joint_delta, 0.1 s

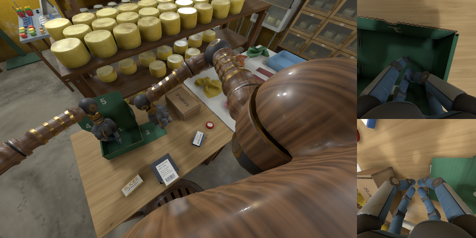R joints 36 84 -120 112 70 -88 44, 549 -227 45, -3 -40 -92, 78 56 -27, 15, tips 0 -18 179, 18 0 179, 0 17 179, -18 0 179. L joints 36 71 -103 94 81 -88 17, 596 132 37, -26 4 -97, -70 68 22, 0, tips 0 -24 161, 32 -5 189, 1 -29 188, -33 -3 189. Torso joints 373. Base. Camera 94 -39 814, 46 -29 -84, -53 -85 0

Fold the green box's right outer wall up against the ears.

R481494490481507496501501t500500501i500500500m500500500r500500500 L499489500477516500479500t500499499i500500500m501508498r484494503 T499 B500500500
